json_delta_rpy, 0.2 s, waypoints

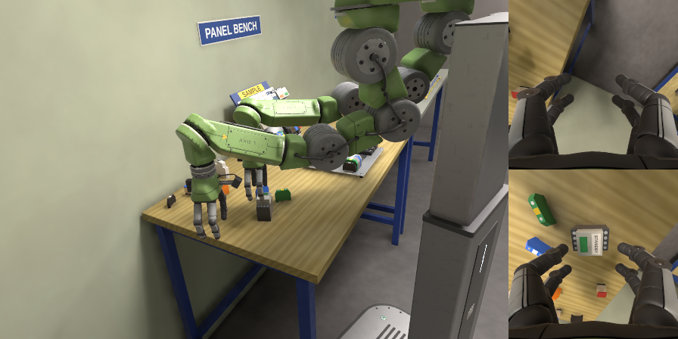R 394 286 104, 0 0 -100, -65 76 0, 72, tips 19 -44 146, 18 44 146, -18 44 147, -18 -44 146. L 305 516 129, 0 0 -100, -67 74 0, 65, tips 18 40 147, 18 -40 146, -18 -39 147, -18 40 147. Base. Camera -343 868 614, 71 -56 -42, -65 -75 -10

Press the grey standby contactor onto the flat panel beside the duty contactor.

{"right": {"position": {"x": 0.0, "y": -2.8, "z": -0.3}, "thumb": {"thumb_x": 0.0, "thumb_y": -0.2, "thumb_z": 0.0}, "index": {"index_x": 0.0, "index_y": 0.3, "index_z": 0.0}, "middle": {"middle_x": 0.0, "middle_y": 0.3, "middle_z": 0.0}, "ring": {"ring_x": 0.0, "ring_y": -0.3, "ring_z": 0.0}}, "left": {"position": {"x": -0.1, "y": -2.6, "z": 0.9}, "index": {"index_x": 0.0, "index_y": -0.5, "index_z": 0.3}, "middle": {"middle_x": 0.0, "middle_y": -0.3, "middle_z": 0.0}, "ring": {"ring_x": 0.0, "ring_y": -0.3, "ring_z": -0.3}}}
